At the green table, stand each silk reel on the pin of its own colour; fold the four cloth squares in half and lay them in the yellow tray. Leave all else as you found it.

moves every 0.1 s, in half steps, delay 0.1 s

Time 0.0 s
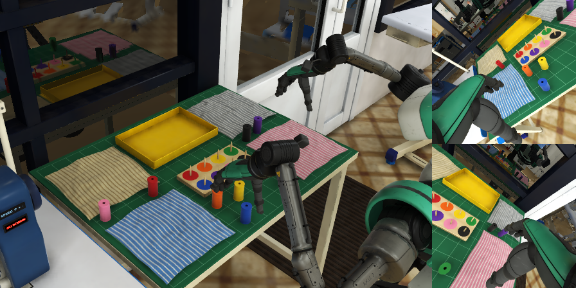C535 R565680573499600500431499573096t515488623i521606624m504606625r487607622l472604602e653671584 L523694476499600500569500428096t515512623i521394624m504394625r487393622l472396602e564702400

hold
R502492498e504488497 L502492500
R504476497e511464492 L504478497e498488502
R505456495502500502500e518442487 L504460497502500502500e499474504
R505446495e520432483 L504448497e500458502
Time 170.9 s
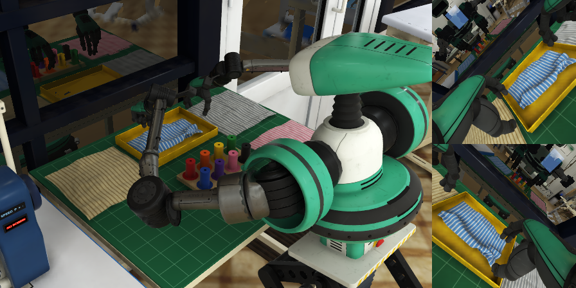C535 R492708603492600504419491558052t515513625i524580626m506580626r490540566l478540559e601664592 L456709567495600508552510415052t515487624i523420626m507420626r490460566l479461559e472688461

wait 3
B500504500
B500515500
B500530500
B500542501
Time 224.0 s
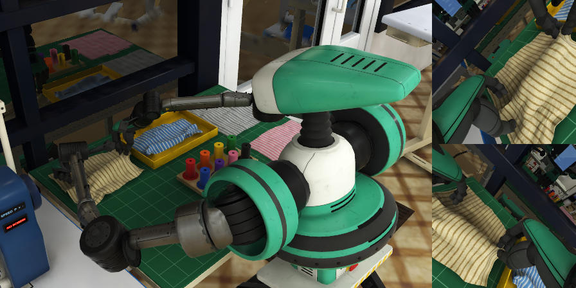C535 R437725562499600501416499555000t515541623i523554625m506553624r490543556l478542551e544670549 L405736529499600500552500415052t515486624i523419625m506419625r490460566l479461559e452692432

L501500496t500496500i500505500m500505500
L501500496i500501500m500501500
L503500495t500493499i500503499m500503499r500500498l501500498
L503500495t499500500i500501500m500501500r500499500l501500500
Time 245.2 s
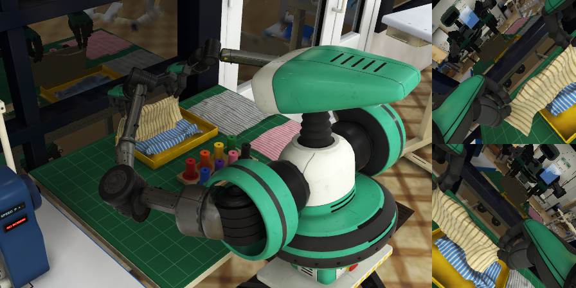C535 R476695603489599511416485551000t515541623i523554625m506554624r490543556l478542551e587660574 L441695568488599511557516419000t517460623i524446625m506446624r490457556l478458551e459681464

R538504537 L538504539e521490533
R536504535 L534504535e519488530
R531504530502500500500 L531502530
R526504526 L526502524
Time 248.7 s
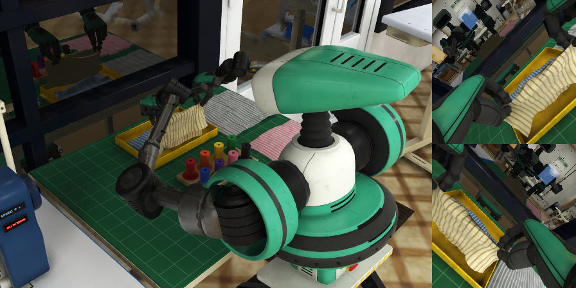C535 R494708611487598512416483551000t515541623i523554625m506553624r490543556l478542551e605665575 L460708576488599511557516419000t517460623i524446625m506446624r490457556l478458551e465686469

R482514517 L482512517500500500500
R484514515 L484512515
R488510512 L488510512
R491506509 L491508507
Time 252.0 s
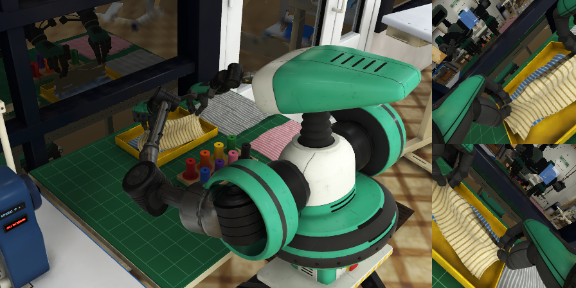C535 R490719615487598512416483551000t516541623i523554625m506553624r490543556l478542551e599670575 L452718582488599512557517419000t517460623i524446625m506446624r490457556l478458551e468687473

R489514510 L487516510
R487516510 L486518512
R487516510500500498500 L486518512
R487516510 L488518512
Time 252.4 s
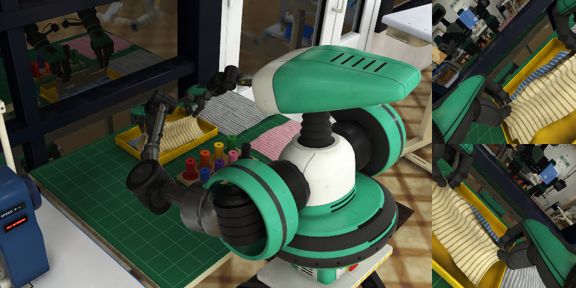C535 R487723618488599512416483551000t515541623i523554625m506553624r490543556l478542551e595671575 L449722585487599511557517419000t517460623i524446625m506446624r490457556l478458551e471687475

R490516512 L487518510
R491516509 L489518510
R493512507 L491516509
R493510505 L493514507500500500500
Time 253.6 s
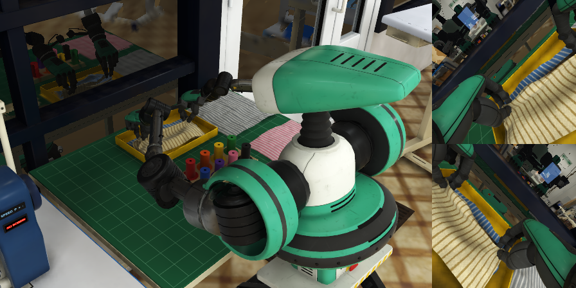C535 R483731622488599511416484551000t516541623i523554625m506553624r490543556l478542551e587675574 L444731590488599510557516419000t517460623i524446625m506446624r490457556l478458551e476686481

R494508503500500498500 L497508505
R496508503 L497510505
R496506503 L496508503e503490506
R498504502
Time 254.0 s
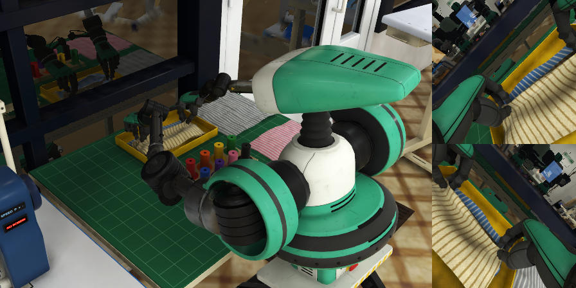C535 R482732623489599511416485551000t515541623i523554625m506553624r490543556l478542551e586675573 L443733591488599510557515419000t517460623i524446625m506447624r490457556l478458551e478686482

hold
L500502500
hold
hold
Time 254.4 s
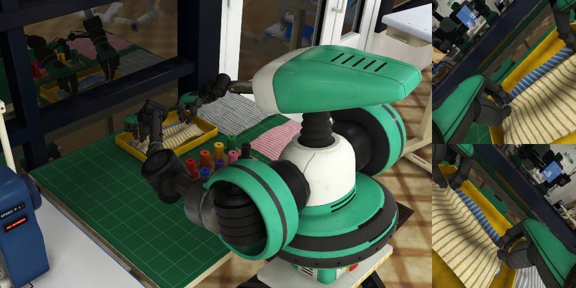C535 R482733623489599511416485551000t515541623i523554625m506553624r490543556l478542551e585676573 L443733591488599510557515419000t517460623i524446625m506447624r490457556l478458551e478685482

hold
R498500502 L498502502500500498500t501484494
R497500505498500500500t501510496i499497498m500498498r500499502l500499501 L497502505t500492496i498503498m500502498r500501502l501501501
R495500505t500494500i500508500m500509500r500498506l501498505 L495500505t499506500i499492500m500491500r500501503l500501503
R495498505t500483501i501516501m500516501r500497506l500499506 L493500505t498517502i500484501m500484502r500502508l500502504e508484511
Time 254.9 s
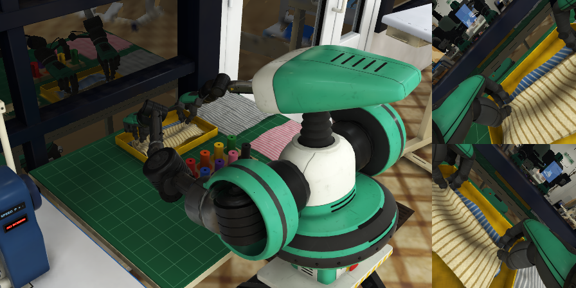C535 R482733623489599511415485551000t515541623i523554625m506554624r490542556l478542551e584676573 L443734591489599510557515419000t517460623i524446625m506446624r490457556l478458551e479684483

R493498505t500480502i501516501m500516502r500499507l501499507 L495498507t498519503i500484501m500483502r500502507e510480513
R493496505t499486501i500510500m500510501 L495494507500500500500m500490501l501501505e512482514
R495498507t500495500i500503500m500503500r500501503 L493498505t500505500i500497500m500497500r500500502l501501504e515486516
R493496507t500499500 L493496507r500500502e519486517
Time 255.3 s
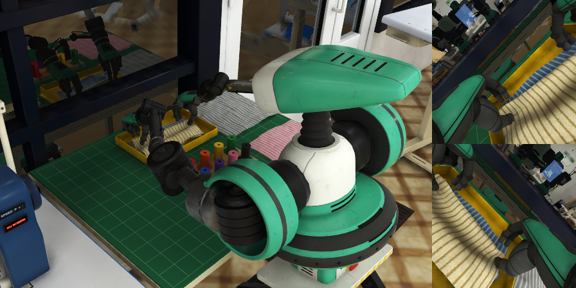C535 R480733624489599510416485551032t515524624i524571625m506571626r490540564l479540559e582676572 L441734593489599510557514419032t515477625i524429626m506429625r490460564l478460556e481681486

R493496505r500500501 L493496507e525484519
R493492505 L495494507l500500501
R495490507 L494492503
R495488505 L496490503e533480519
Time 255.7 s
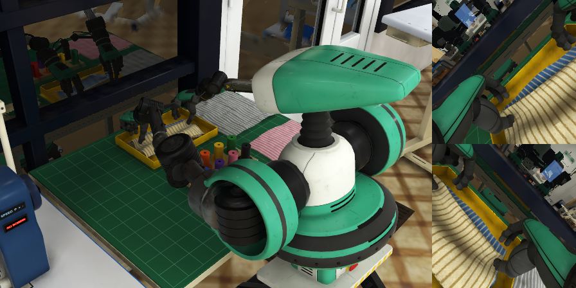C535 R479732626489599510416485551034t515523624i524571626m506571625r490540566l479540559e580676572 L440733594489599510557514419033t515478624i524429626m506429625r490460566l479461559e486677490

R496484503 L496482503e518484512
R496478503 L498478502e494490499
R498474502 L496476501e505486503
R498468498 L496468503e498486502
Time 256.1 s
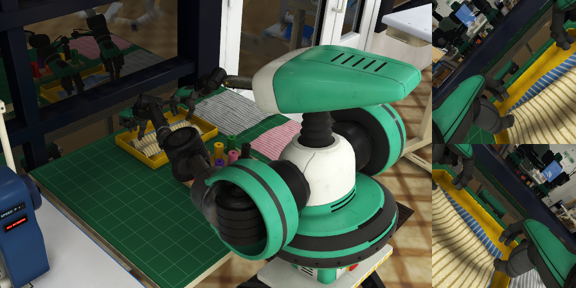C535 R478729627489599510416485552033t515523624i524571626m506571625r490540566l479540559e578675571 L439730595489599510557515419033t515478624i524429626m506429625r490460566l479461560e489674492

R504462497 L504462501e463494483
R505460495 L503458495
R505454493 L505454491
R507454493 L509454491
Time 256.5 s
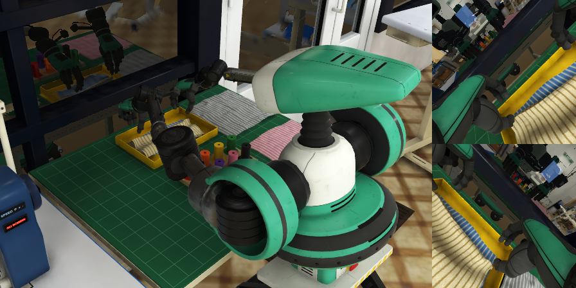C535 R478720626489599510416485551033t515523624i524571626m506571625r490540566l479540559e581670573 L439721595489599510557515419033t515478624i524429626m506429625r490460566l479461560e481672488

R509454493 L511456490e467480481
R511458490 L511458490
R511462490 L509462491
R509470491 L509470491
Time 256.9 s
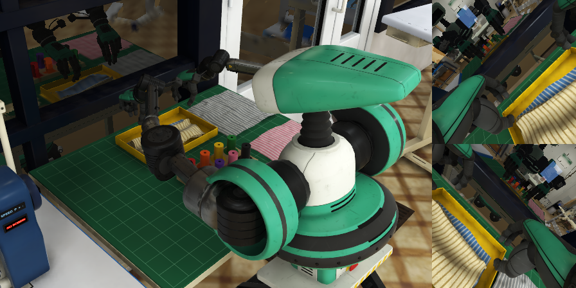C535 R480711625489599510416485551033t515523624i524571626m506571625r490540566l479540559e584667574 L441712593489599510557515419033t515478624i524429626m506429625r490460566l479461560e475668484

R507478493 L507478493
R505486495 L505486495
R504494497 L502492498
hold
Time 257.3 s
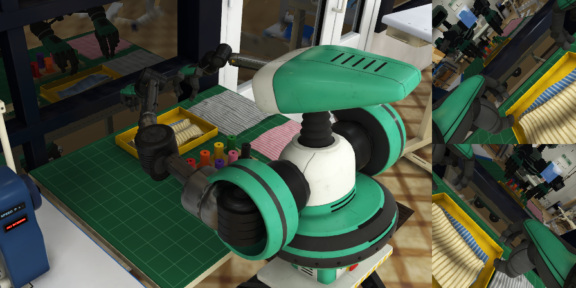C535 R482707623489599510416485551033t515523624i524571626m506571625r490540566l479540559e586665574 L443708591489599510557515419033t515478624i524429626m506429625r490460566l479461560e473667482

hold
hold
R500498500 B500494500
B500485500
B501474500
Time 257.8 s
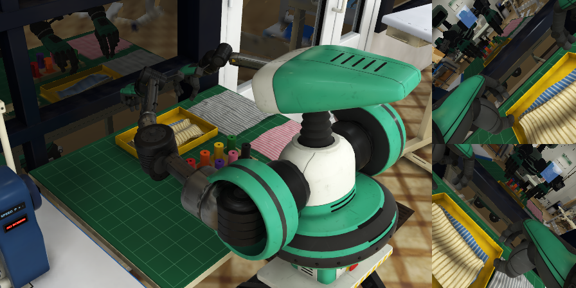C535 R482706624489599511415485551033t515523624i524571626m506571625r490540566l479540559e588665576 L443707592489599510557515419033t515478624i524429626m506429625r490460566l479461560e475667484

B501464499
L507500505 B501455499
B501448499
B501444500
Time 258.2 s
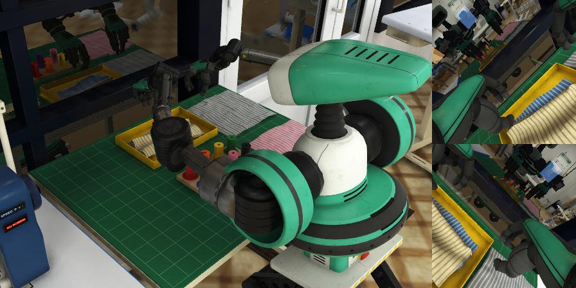C535 R495707636489599510416485552033t515523624i524571626m506571625r490540566l479540559e601665589 L456708604489599510557515419033t515478624i524429626m506429625r490460566l479461560e488667498

B501441500
B501440499
B502441499
B502444499
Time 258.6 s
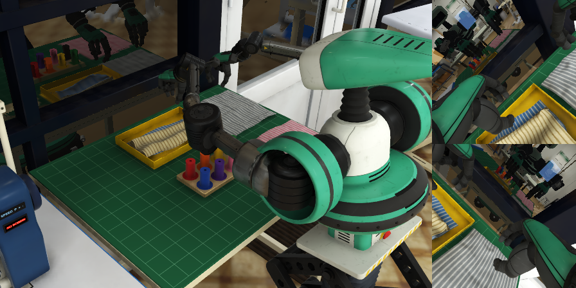C535 R511707652489599510416485552033t515523624i524571626m506571625r490540566l479540559e615665603 L472707620489599510557515419033t515478624i524429626m506429625r490460566l479461560e502667511

B501449499
B500456499
L499498496500500500500 B501464500
B501473500
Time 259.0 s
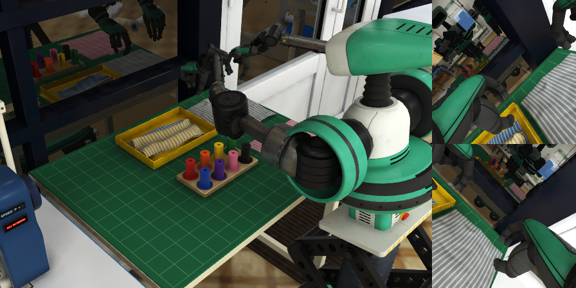C535 R528707669489599510416485552033t515523624i524571626m506571625r490540566l479540559e631665618 L489708637489599510557514419033t515478624i524429626m506429625r490460566l479461560e518667527

L495500497 B500484500
hold
hold
hold
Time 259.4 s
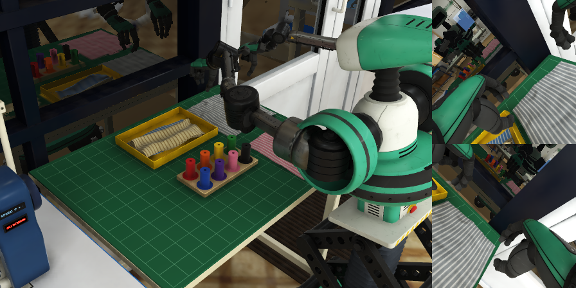C535 R534707674489599510416485552033t515523624i524571626m506571625r490540566l479540559e637665624 L494708643489599510557514419033t515478624i524429626m506429625r490460566l479461560e524667533

hold
hold
hold
hold
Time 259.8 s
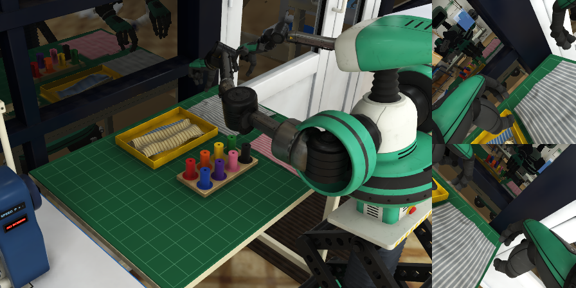C535 R533707673489599510416485552033t515523624i524571626m506571625r490540566l479540559e637665623 L494708642489599510557514419033t515478624i524429626m506429625r490460566l479461560e523667532

hold
hold
hold
R502504500t500496500i500503500m500503500 L502502498t500504500i500496500m500496500
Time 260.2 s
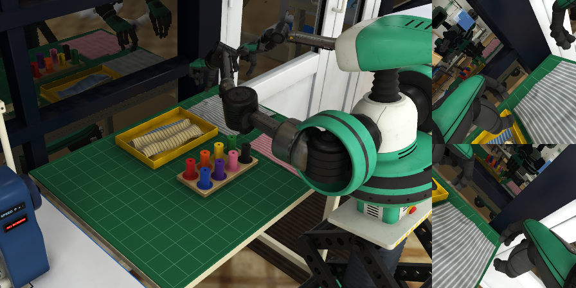C535 R533707673489599510416485552033t515523624i524571626m506571625r490540566l479540559e637665624 L494708642489599510557514419033t515478624i524429626m506429625r490460566l479461560e523667533

R502508498t500491500i500509500m500509500 L503506495t500509500i500490500m500490500
R503512495498500498500t500486500i500514500m500514500 L507512493498500498500t500514500i500486500m500486500
R505516493497500496500t500483500i500516500m500517500 L509518491497500496500t500517500i500484500m500484500
R507524493497500496500t500484500i500515500m500515500 L510522488497500496500t500515500i500486500m500486500
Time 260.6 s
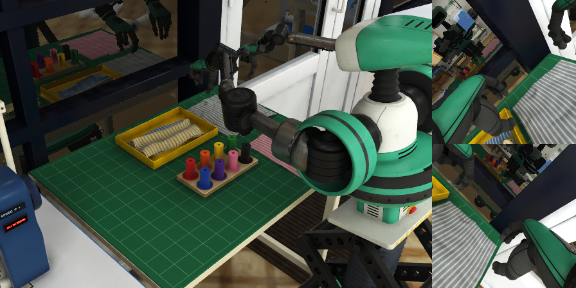C535 R533709673490599509416486552056t515512625i524583626m506583625r490540566l479540559e637666624 L495709641490599509557513419056t515489624i524417626m506417626r490460566l479461560e522668531

R507530493497500496500 L512526486497500496500
R507532493495502497500 L514530486497500496500
R507534491495502495500 L516534484495500497500
R508538489495500495500 L515534482495500495500m500499500
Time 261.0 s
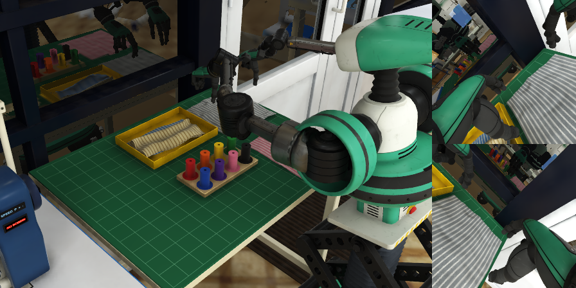C535 R535714671492599507416490553081t515499625i524594626m506594625r490540566l479540559e638668624 L497715638492599508557511419079t515501624i524406626m506406626r490460566l479461560e520671530

R508538489495500495500 L517534481495500495500
R509534493 L516532484495498495500
R507530493497500496500 L512528486
R505526495 L511526490497500496500
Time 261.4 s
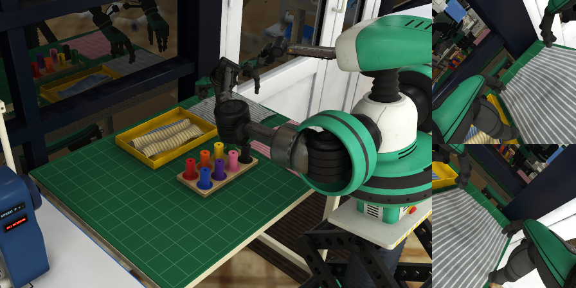C535 R537722669496600504416494553081t515498625i524595626m506595625r490540566l479540559e638670623 L501722634496600504558506419080t515501624i524406626m506405626r490460566l479461560e519674527

R503520495498500498500 L507524493
R503516495 L505516495
R502512498 L503512495498500498500
R502510498500500498500 L502512498
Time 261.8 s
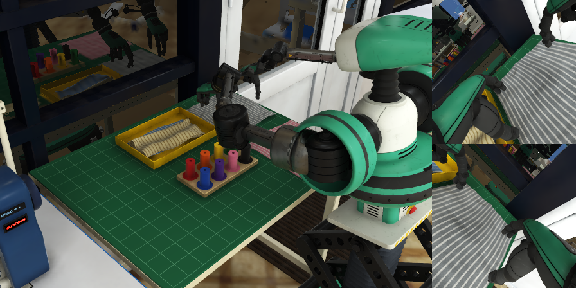C535 R538727668497600503416496553081t515498625i524595626m506595625r490540566l479540559e638672623 L502727633497600503558504419080t515501624i524406626m506405626r490460566l479461560e518677526

R502510498 L502512498
R502512498 L502512498
R502512500498500500500 L502512498
R502512500 L502512500
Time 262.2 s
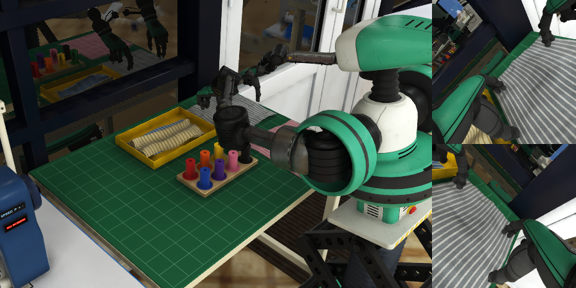C535 R538730668498600502416497553081t515498625i524595626m506595625r490540566l479540559e637673623 L503730632498600502558503419080t515501624i524406626m506405626r490460566l479461560e518678526

R502510498 L502510500500500498500
R502512498500500498500 L502512498e500498502
R502512498 L502512498
R502510498 L502510498498500500500
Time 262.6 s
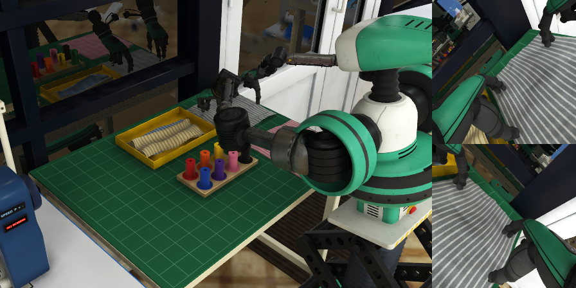C535 R538733668499600501416498553081t515498625i524595626m506595625r490540566l479540559e637674623 L503733632499600502558502419080t515501624i524406626m506405626r490460566l479461560e519679526

R502508498 L502508498
R500504500 L502504500
hold
hold
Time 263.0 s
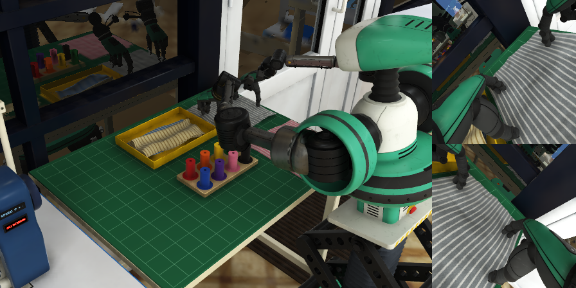C535 R538735668499600501416499554081t515498625i524595626m506595625r490540566l479540559e637675623 L503735632499600501558501419080t515501624i524406626m506405626r490460566l479461560e519679527

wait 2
R500502500 L500502500
R500504500498500500500 L500506500500500498500
R502506500 L500508498
R500504498 L500506498
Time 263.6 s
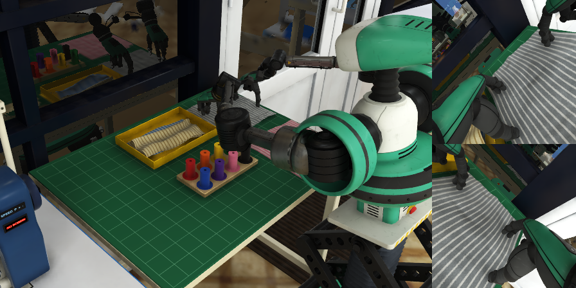C535 R538735668499600500416499554081t515498625i524595626m506595625r490540566l479540559e637675622 L503736632500600501558501419080t515501624i524406626m506405626r490460566l479461560e519679527

R500504498 L500504500
R500504498 L500504500
R502504500
hold
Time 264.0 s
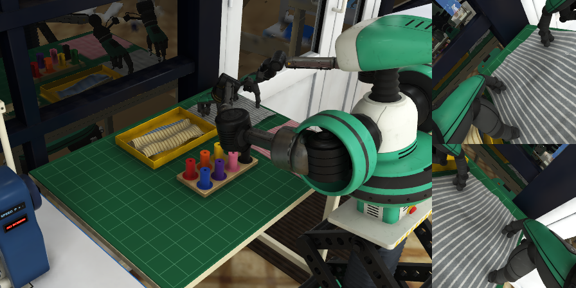C535 R538736668499600500416499554081t515498625i524595626m506595625r490540566l479540559e637675622 L503737632500600501558501419080t515501624i524406626m506405625r490460566l479461560e520680527

R500502500
Ri500501500
Rt500505501i500499500m500497500r500500499l500500499
Rt500509501i499497500m500496500r500500497l500500497 L500502500
hold
Rt500507500i500498500m500496500r500500497l501500497 L500500500
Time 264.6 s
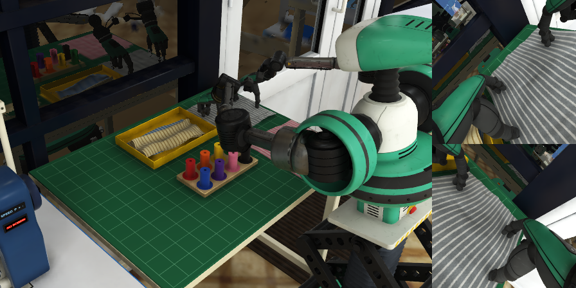C535 R538736668499600500416499554077t515501625i523593626m506593625r490540564l479540558e637675622 L503737632500600501558501419080t515501624i524406626m506405625r490460566l479461560e520680527

Rt500505500r500500497
Rt500506500i500498500m500497500l500501498 Lt500495500i500504500m500505500
Rt500507500i500497500m500496500r500500497l500500498
Ri500497500m500496500l500500498 Lt500495500
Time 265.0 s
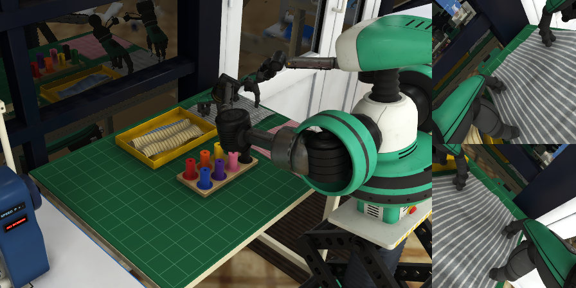C535 R538736667499600500416499554072t515504625i523591626m506591625r490540561l479540555e636675622 L503737632500600501558501419076t515499624i524408626m506406625r490460566l479461560e520680527

Rt500507500i500497500m500495500r500501497l500501498 Lt500498500i500499500m500501500
Rt500507500i500497500m500495500l500501498 Lt500494500i500502500m500503500r500500498l500500499
Rt500507500i500497500m500495500l500501498 Lt500491500i500504500m500505500r500500497l501500497
Rr500501499
